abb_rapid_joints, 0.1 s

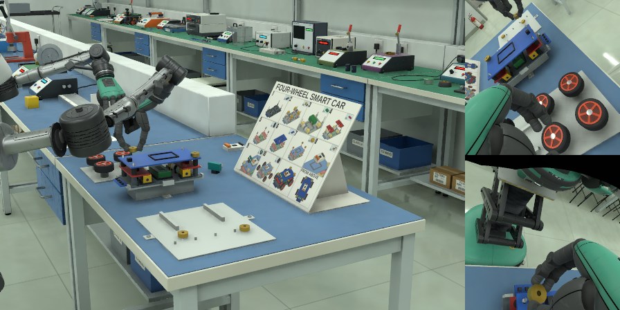R joints 118 34 -82 71 132 -115 -97, 522 -149 152, 0 0 -100, -85 52 0, 17, tips 15 30 124, 24 61 125, 6 62 125, -10 43 56, -22 42 51. L joints 117 55 -82 79 126 -89 -61, 568 234 137, 0 0 -100, 0 100 0, 31, tips 15 -23 124, 24 -70 125, 6 -70 125, -10 -40 66, -22 -39 60. Torso joints 113. Base. Camera 16 -1727 583, 43 86 -27, 89 -45 -1
T_ROB_R: MoveAbsJ [118.4,34.1,-82.5,70.6,132.2,-115.0,-97.2], vmax, fine, tool0;
T_ROB_R: g_MoveTo 16.8;
T_ROB_R: Set_thumb [15.3,29.9,124.0];
T_ROB_R: Set_index [24.1,61.5,125.3];
T_ROB_R: Set_middle [6.1,61.8,125.1];
T_ROB_R: Set_ring [-10.0,42.8,55.6];
T_ROB_R: Set_little [-22.0,42.0,51.0];
T_ROB_L: MoveAbsJ [117.2,55.1,-82.3,79.5,125.7,-88.8,-60.8], vmax, fine, tool0;
T_ROB_L: g_MoveTo 31.3;
T_ROB_L: Set_thumb [15.1,-23.5,124.1];
T_ROB_L: Set_index [23.8,-69.9,125.3];
T_ROB_L: Set_middle [6.3,-69.6,124.9];
T_ROB_L: Set_ring [-9.8,-40.5,65.6];
T_ROB_L: Set_little [-21.6,-39.2,59.8];
Set_torso [113.2];
Set_base [0.0,0.0,0.0];

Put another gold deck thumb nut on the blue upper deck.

T_ROB_R: MoveAbsJ [119.3,33.3,-86.2,71.2,133.1,-113.7,-100.8], vmax, fine, tool0;
T_ROB_R: g_MoveTo 1.9;
T_ROB_R: Set_thumb [16.5,45.4,119.0];
T_ROB_R: Set_index [22.6,54.5,123.0];
T_ROB_R: Set_middle [5.9,53.6,121.9];
T_ROB_R: Set_ring [-10.2,42.7,55.7];
T_ROB_R: Set_little [-21.5,41.6,51.4];
T_ROB_L: MoveAbsJ [117.2,55.2,-82.3,79.5,125.7,-88.7,-60.7], vmax, fine, tool0;
T_ROB_L: g_MoveTo 31.2;
T_ROB_L: Set_thumb [15.0,-23.1,124.2];
T_ROB_L: Set_index [23.7,-70.4,125.1];
T_ROB_L: Set_middle [6.5,-70.0,124.8];
T_ROB_L: Set_ring [-9.8,-40.9,64.9];
T_ROB_L: Set_little [-21.0,-39.2,59.7];
Set_base [-0.1,0.1,0.0];
